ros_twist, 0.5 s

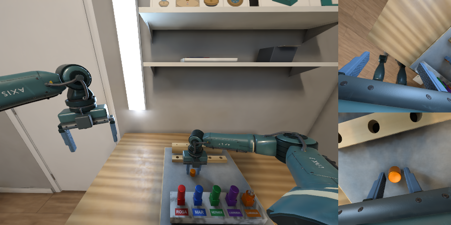R 439 -318 33, 0 0 -100, -42 -91 0, 42. L 492 62 305, 0 0 -100, 0 -100 0, 110. Base. Camera 114 -38 545, 84 -37 -40, -41 -91 0

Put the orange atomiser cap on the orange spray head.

right_twist: {linear: {x: 0.000, y: 0.001, z: 0.001}, angular: {x: 0.00, y: 0.00, z: 0.00}}
right_gripper: {position: 0.000}
left_twist: {linear: {x: 0.000, y: 0.000, z: 0.000}, angular: {x: 0.00, y: 0.00, z: 0.00}}
left_gripper: {position: 0.110}
cmd_vel: {linear: {x: 0.000, y: 0.000}, angular: {z: 0.000}}
